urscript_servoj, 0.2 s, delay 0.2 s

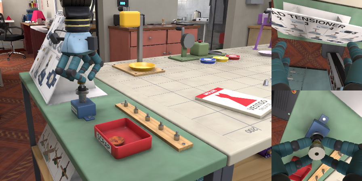R joints 113 10 -115 94 112 -69 52, 433 11 85, 0 0 -100, 92 39 0, 14, tips 19 -15 109, 19 15 109, -19 15 109, -19 -15 109. L joints 144 42 -130 75 -54 101 -68, 499 313 329, 0 0 -100, 0 -100 0, 112, tips 19 66 131, 19 -66 131, -19 -66 131, -19 66 131. Torso joints 643. Camera 151 -556 272, 60 73 -32, 77 -63 0
servoj([1.9646, 0.1826, -2.0090, 1.6448, 1.9496, -1.2053, 0.9016]) # right
rq_move(222) # right
set_thumb([0.019, -0.015, 0.109]) # right
set_index([0.019, 0.015, 0.109]) # right
set_middle([-0.019, 0.015, 0.109]) # right
set_ring([-0.019, -0.015, 0.109]) # right
servoj([2.5097, 0.7315, -2.2649, 1.3018, -0.9511, 1.7655, -1.1794]) # left
rq_move(0) # left
set_thumb([0.019, 0.066, 0.131]) # left
set_index([0.019, -0.066, 0.131]) # left
set_middle([-0.019, -0.066, 0.131]) # left
set_ring([-0.019, 0.066, 0.131]) # left
set_torso([0.643])

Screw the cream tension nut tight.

servoj([1.8822, 0.2163, -1.9199, 1.6425, 1.8626, -1.2809, -0.1184]) # right
set_thumb([0.019, -0.016, 0.109]) # right
